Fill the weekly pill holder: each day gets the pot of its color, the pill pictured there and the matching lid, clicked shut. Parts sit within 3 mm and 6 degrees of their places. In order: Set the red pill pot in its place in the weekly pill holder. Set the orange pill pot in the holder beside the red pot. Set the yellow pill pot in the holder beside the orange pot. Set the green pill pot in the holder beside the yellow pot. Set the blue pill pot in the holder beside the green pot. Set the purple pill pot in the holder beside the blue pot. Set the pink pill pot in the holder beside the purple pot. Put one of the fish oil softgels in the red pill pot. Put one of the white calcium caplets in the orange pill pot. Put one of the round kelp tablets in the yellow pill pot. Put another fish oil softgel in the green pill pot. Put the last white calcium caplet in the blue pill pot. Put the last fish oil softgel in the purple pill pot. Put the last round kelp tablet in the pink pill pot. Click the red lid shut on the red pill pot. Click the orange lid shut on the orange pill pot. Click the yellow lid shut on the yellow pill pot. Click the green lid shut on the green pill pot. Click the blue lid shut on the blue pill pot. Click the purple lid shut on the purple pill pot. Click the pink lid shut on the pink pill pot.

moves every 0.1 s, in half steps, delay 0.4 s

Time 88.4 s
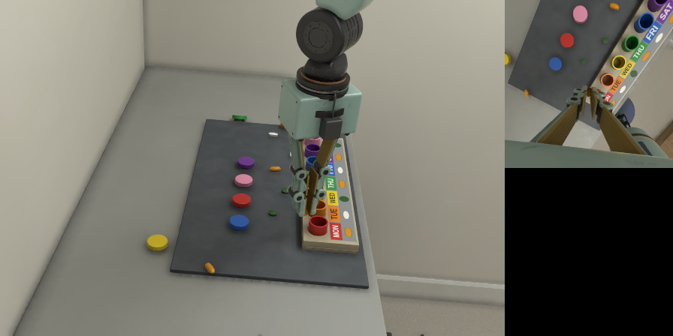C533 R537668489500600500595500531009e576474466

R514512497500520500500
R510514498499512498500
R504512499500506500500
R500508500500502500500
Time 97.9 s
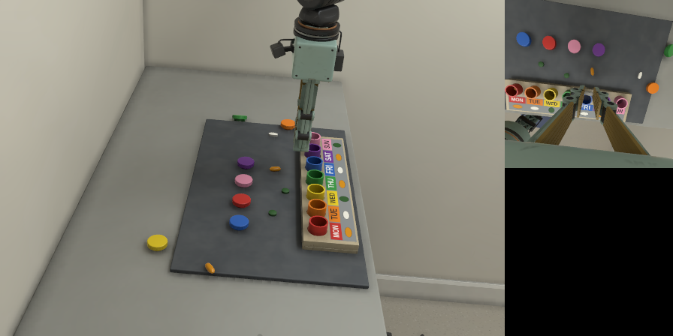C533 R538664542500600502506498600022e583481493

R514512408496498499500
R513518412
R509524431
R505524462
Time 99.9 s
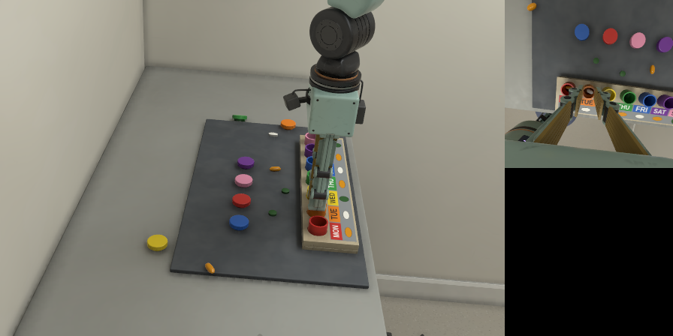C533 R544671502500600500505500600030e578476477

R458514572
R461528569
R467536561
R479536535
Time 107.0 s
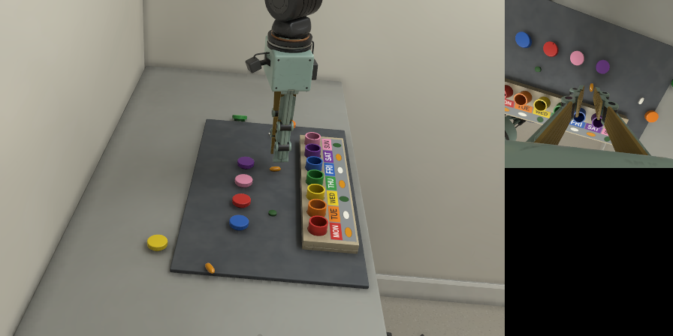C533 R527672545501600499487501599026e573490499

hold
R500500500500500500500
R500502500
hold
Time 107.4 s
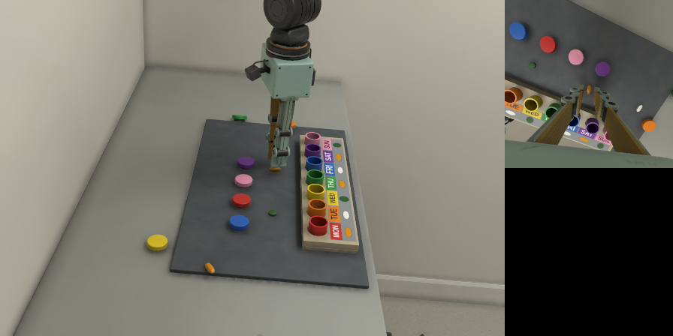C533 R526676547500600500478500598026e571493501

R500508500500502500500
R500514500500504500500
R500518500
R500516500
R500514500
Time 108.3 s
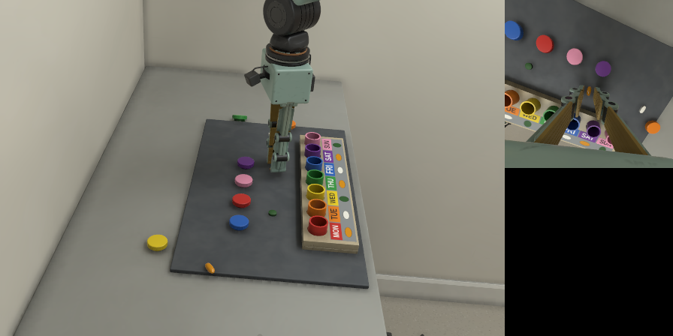C533 R526680547500600500480500598026e569495503

R501498502500500500482
hold
hold
hold
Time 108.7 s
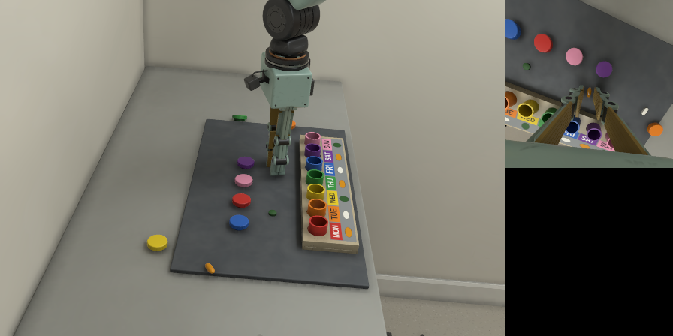C533 R526682546500600500480500598026e569496503

hold
R500492500
R500484500
R500478500
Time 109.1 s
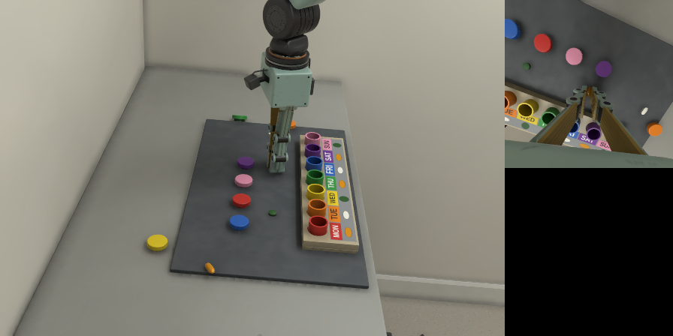C533 R526681547500600500480500598010e569496503

R500478500500502500500
R501478497500512500500
R503480497500522500500
R507482495500530500500
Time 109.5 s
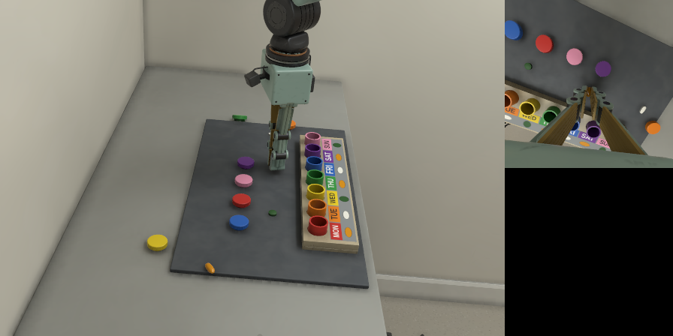C533 R526679547500600500480500598010e570495503

R510484492500536500500
R511484490500538500500
R511486490499536498500
R513490489497536499500
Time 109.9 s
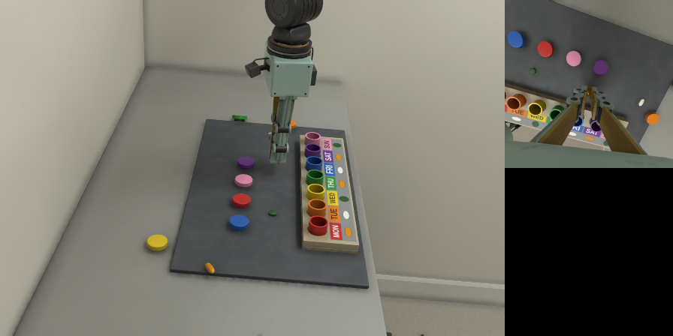C533 R526675546500600500488500599010e572492500

R515492488498536501500
R515492488500536500500
R515490488499536498500
R514492486499536498500
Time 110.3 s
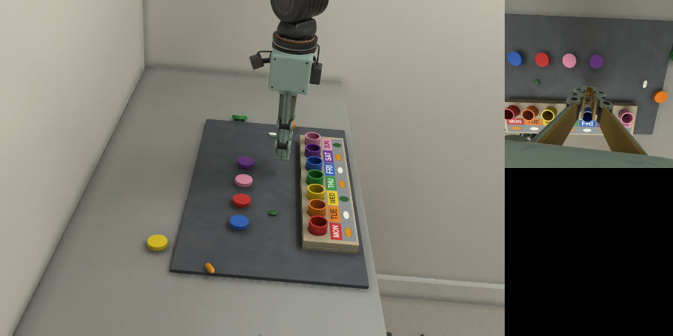C533 R529672544500600500518500598010e574489498

R516494486499536498500
R514494486500536500500
R515494488498536501500
R517494488497536499500
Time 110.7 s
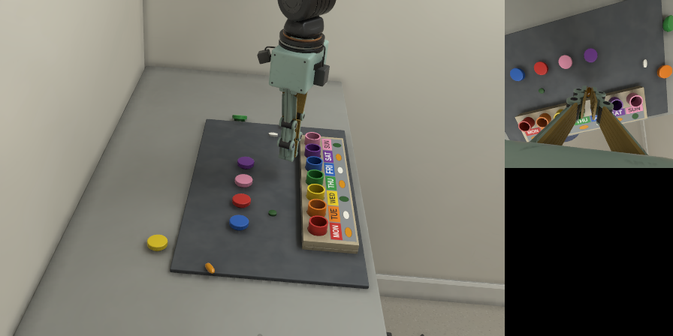C533 R532670541500600500545500589010e577486496

R516496486499534498500
R514498486499536498500
R516498486500536500500
R517498488500536500500
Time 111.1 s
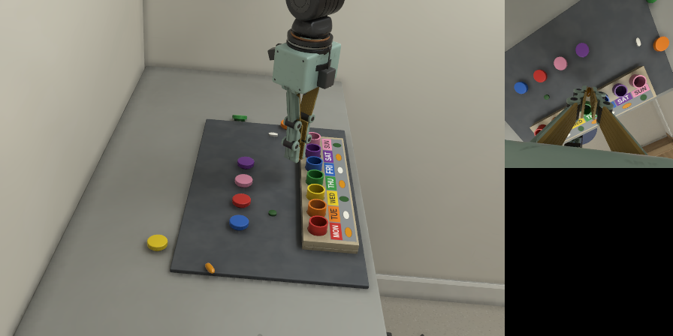C533 R535669539499600500565500576010e579484494

R516496486499536498500
R516498486499536498500
R516500486499536498500
R517500488498536501500
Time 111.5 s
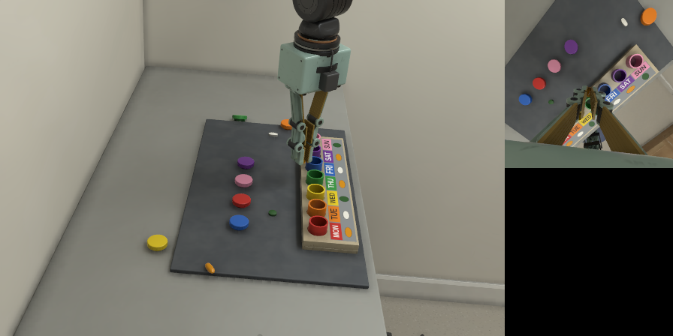C533 R539668536500600500585500553010e581482492

R515500488500536500500
R517504488500536500500
R514506486500534500500
R512512491500528500500
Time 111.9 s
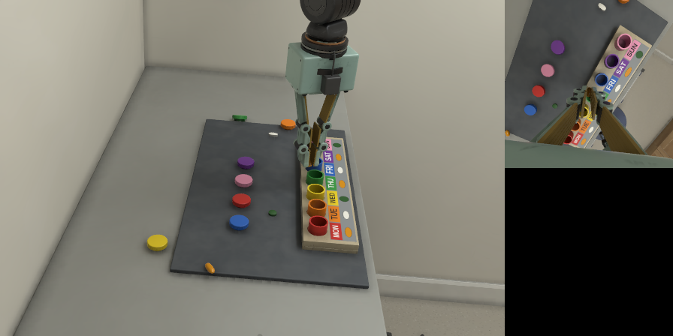C533 R542667533500600500596500527010e582480491

R508514493499518498500
R503514497499510498500
R500510500
R500504500
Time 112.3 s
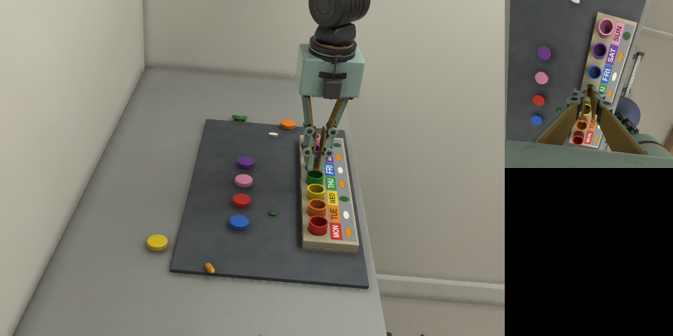C533 R545668530499600500600501502010e584479490

hold
hold
R500504500
R500506500500500500508
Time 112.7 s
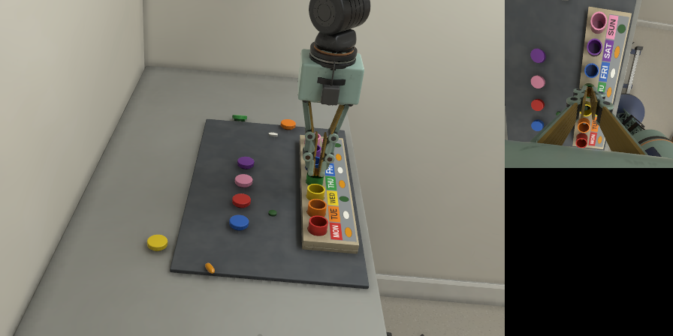C533 R546671529500600500600500495010e582481491

hold
hold
hold
R498498501500498500500
R498486505500488500500
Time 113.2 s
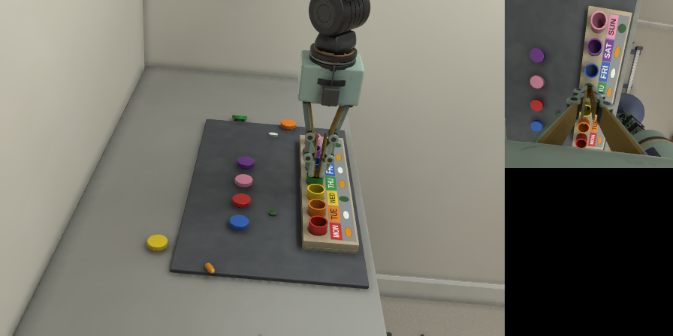C533 R546672529500600500600500495010e582481492

R496472512500478500507
R491472529500470500500
R484482544498466501500
R481492554498466501500
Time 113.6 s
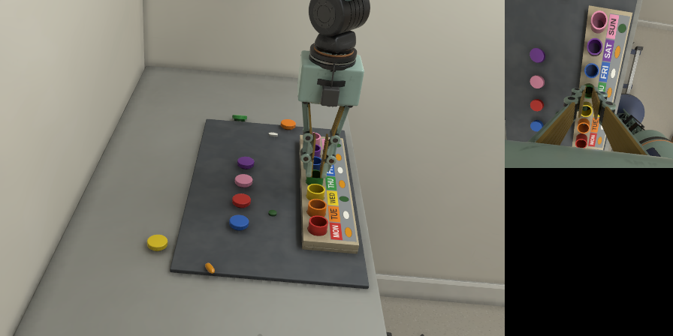C533 R546672529500600500600500495018e582481492

R483494553500466500500
R482496551502464499500
R481498554503464501500
R481500554503466501500
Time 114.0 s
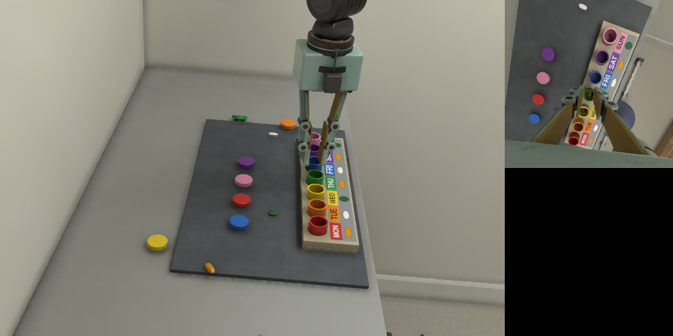C533 R544667534500600500599500513025e585480492

R481502554503466501500
R480502552503464501500
R483502553503464501500
R483506553503466501500
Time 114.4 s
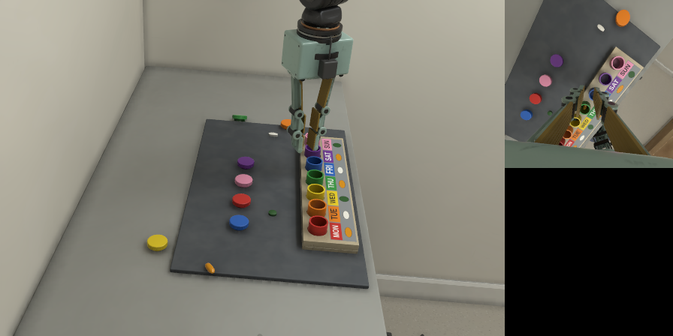C533 R540665547500600499591500542025e584483497

R481506554503466501500
R480506552503464501500
R480508552503464501500
R480510552503466501500
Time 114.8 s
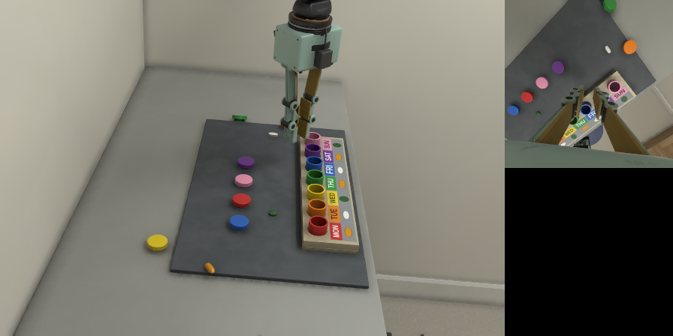C533 R536666558500600499576501565025e582488503

R482512551503466501500
R482514551503464501500
R484516550503464501500
R482522549503466501500
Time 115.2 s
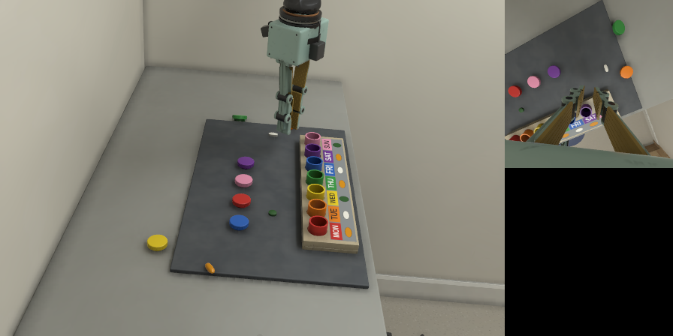C533 R532667569500600499556501583025e580493510

R483528542503468501500
R489528527503474501500
R496526512503482501500
R499518503
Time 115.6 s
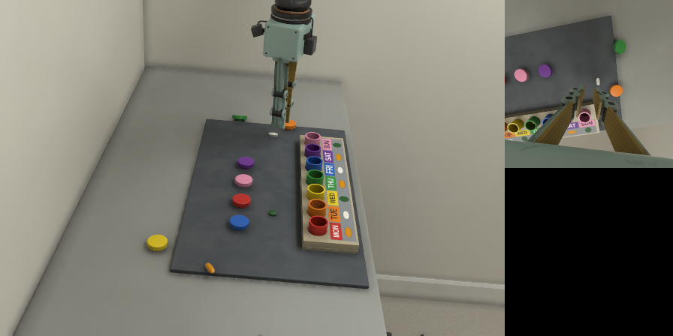C533 R528670581500600499532501595025e577500516

R500510500503498501500
R502504499
hold
hold
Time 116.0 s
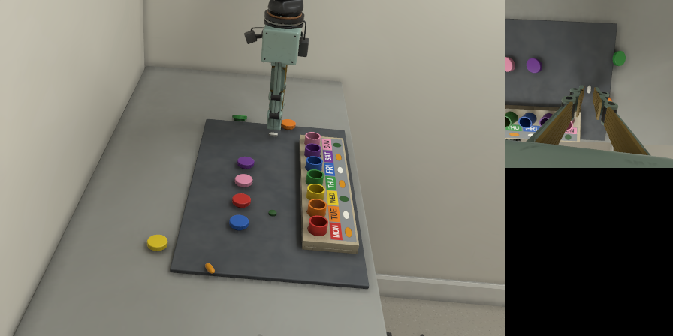C533 R526675587501600499514501599025e575507522

hold
R498506501500502500500
R497514499500506500500
R500518500
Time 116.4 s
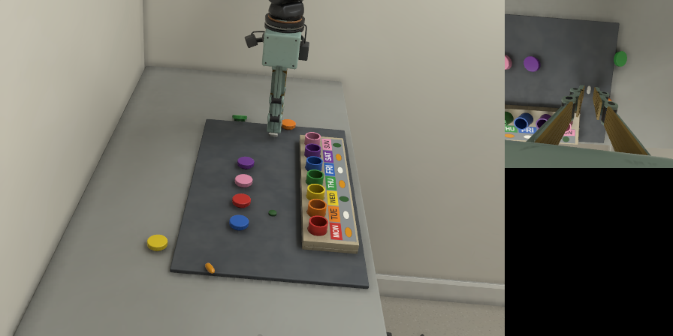C533 R526677587500600500512500599025e575507522

R502518499
R500516500
R498514501
R500506500
hold
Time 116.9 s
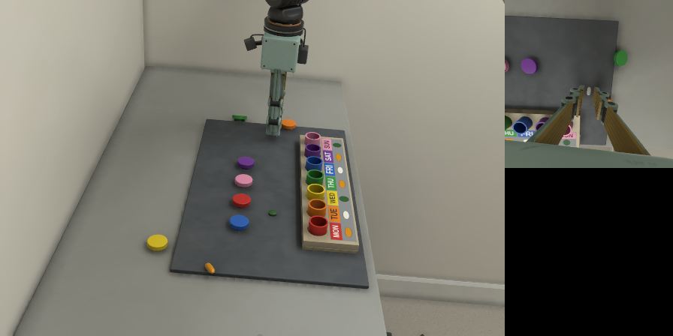C533 R526679587500600500514500599025e574508523

hold
R498500501500500500484
hold
R500500500
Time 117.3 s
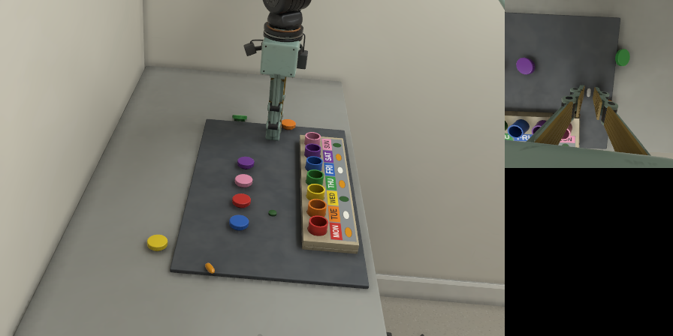C533 R526682587500600500515500599025e573510524

hold
R500500500500500500497
hold
R500498500500502500500
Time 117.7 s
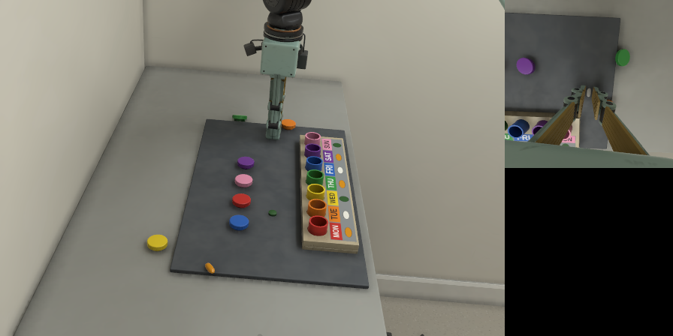C533 R526682587500600500515500599012e573510524

R500482500500512500500
R503466497500524500500
R508458487500532500500
R512462474500536500500
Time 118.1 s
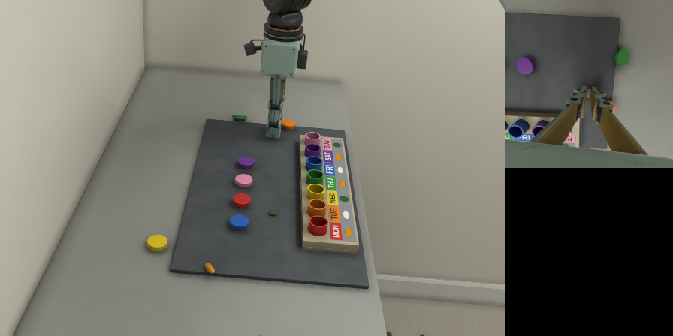C533 R526682587500600500515500599010e573510524

R515468465500538500500
R519472459497538499500
R520478456497538499500
R520482456497538499500
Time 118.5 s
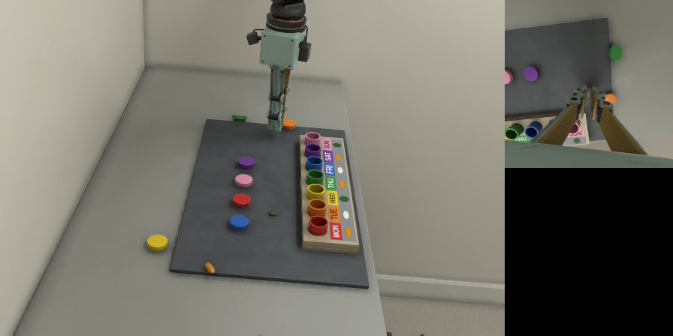C533 R527675585500600500533500594010e575506521

R522486456497538499500
R524488455497538499500
R522490454497538499500
R522490454497538499500
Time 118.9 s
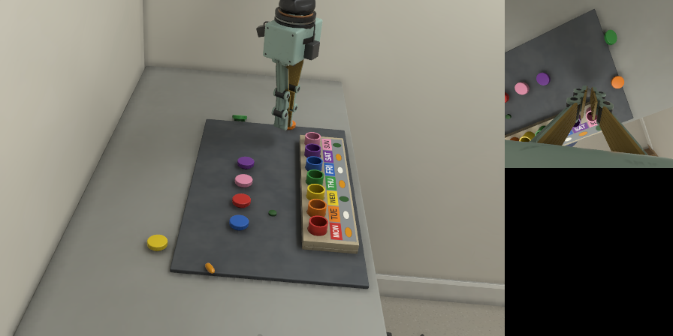C533 R531670576499600500559500581010e579498514

R522492454499538498500
R524492453499538498500
R524496453497538499500
R522498454497536499500
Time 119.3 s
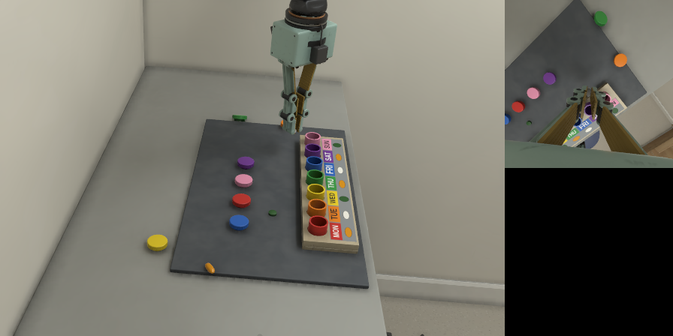C533 R535667568499600500577500563010e582491508

R523500451497536499500
R521502452497538499500
R522506456497538499500
R521512458497536499500
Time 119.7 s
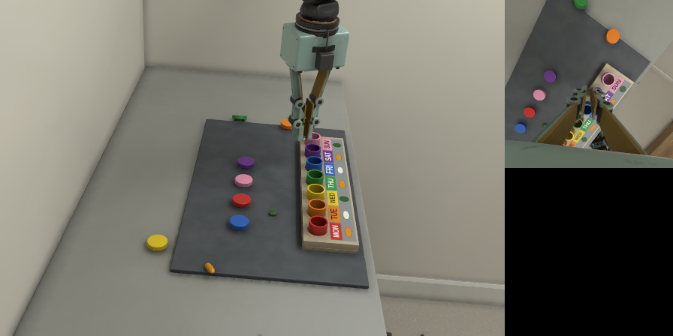C533 R540666557500600501594500535010e584486502

R515520471497528499500
R507522485498518501500
R502518495498510501500
R500510500
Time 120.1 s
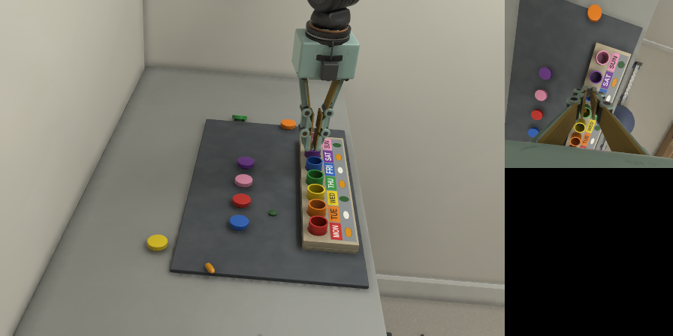C533 R545667546500600501600500508010e586482498

hold
hold
hold
R500500500
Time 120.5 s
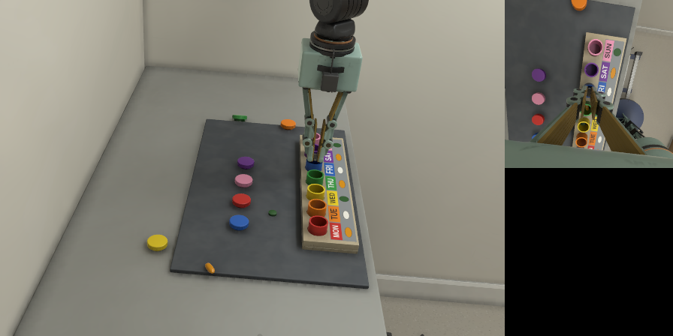C533 R547671543499600500600501495010e585483498

hold
R502502499
R500506500500500500507
hold
R500502500
hold
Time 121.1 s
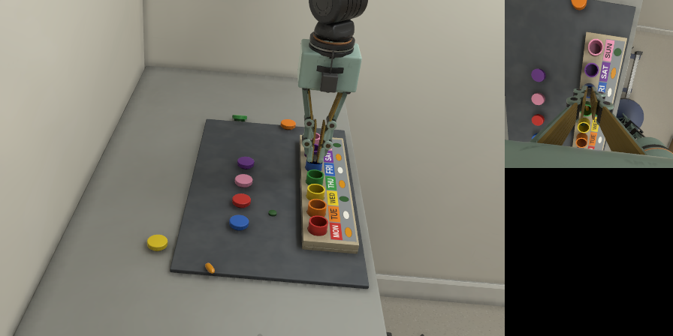C533 R546671543499600500600501495010e585484499

R500498500
R496486495500496500500
R490474484500490500508
R474472458500488500500
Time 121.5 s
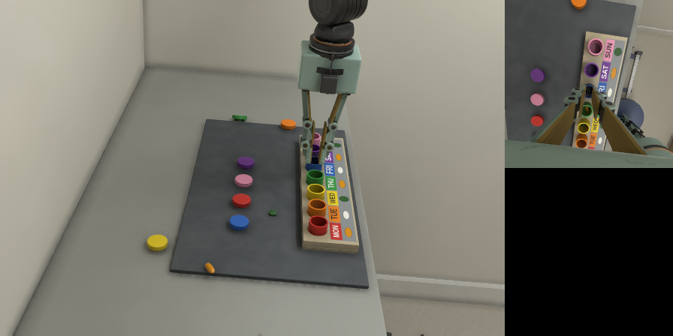C533 R547672543500600500600500495017e584484499

R457480433499486498500
R447486417499486498500
R445492413500486500500
R446496415498484501500
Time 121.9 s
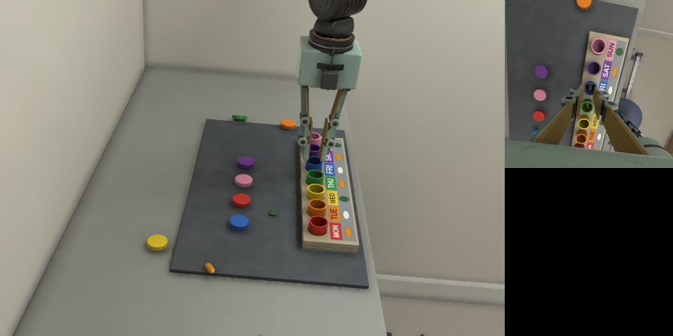C533 R546669542499600500600501498025e585482497

R445498413496484501500
R445500413496486501500
R445502413496486501500
R444502414496486501500
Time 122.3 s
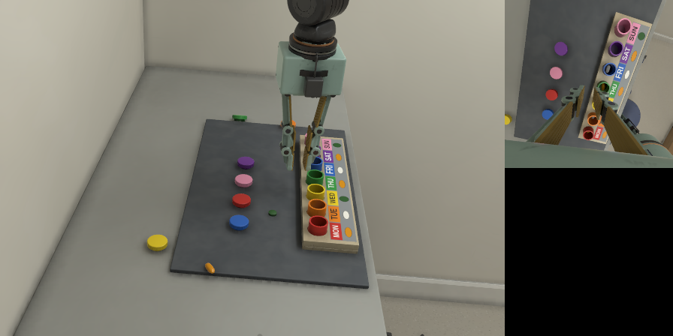C533 R534665524500600501599499510025e579479485

R444504414497486503500
R445506413497484503500
R445508413496484501500
R444508414496486501500
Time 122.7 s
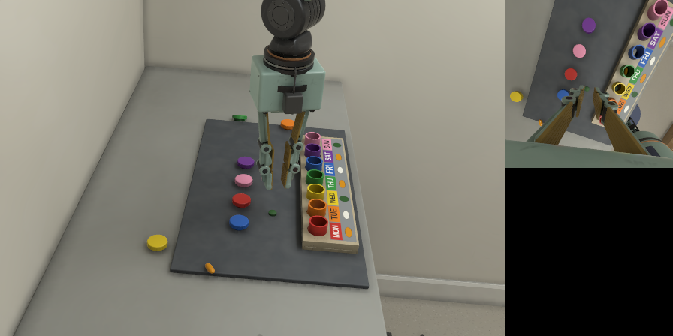C533 R523665507501600501598499520025e572478474

R444510414496486501500
R445514413496486501500
R446518415495486504500
R451524422495484504500
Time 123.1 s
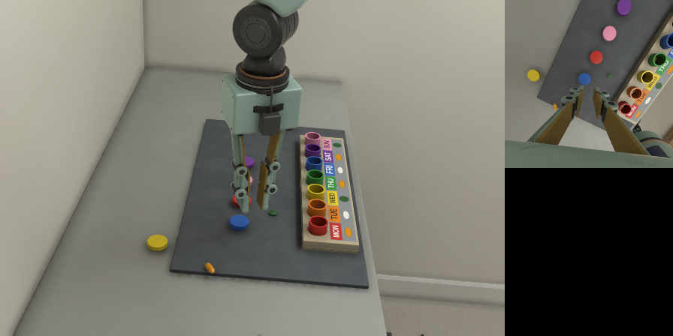C533 R512666489501600502595499531025e564479463

R457528433496486501500
R469530456496490501500
R487526481497492503500
R499518498
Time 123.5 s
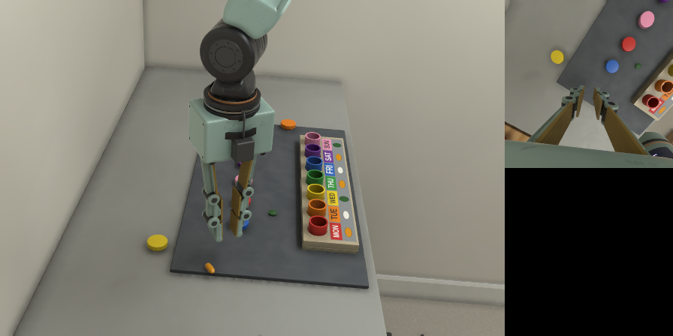C533 R498670468501600501591499542025e556482452

R500512500
hold
R500500500
hold
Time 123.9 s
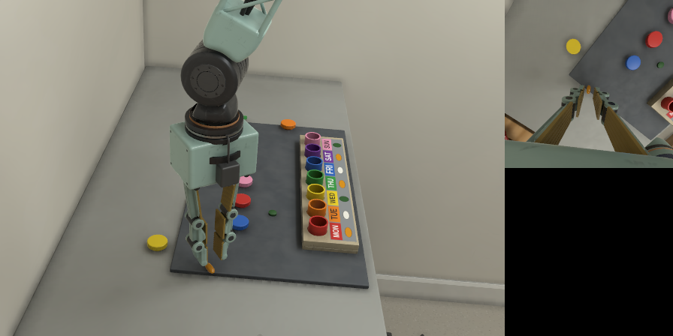C533 R493675461501600501587499549025e548487447

hold
R500508500
R500518500
R498522501
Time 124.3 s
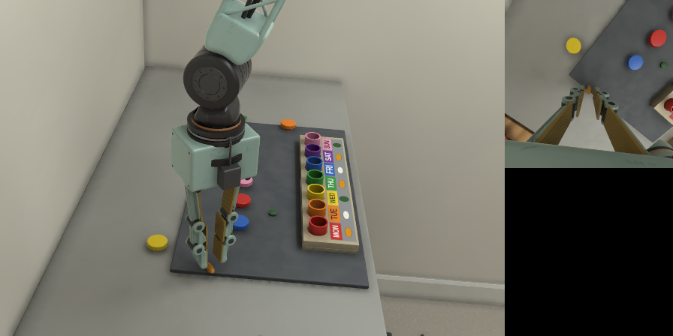C533 R493676461500600500587500549025e548487447

R500520500
R500518500
R500516500
hold
hold
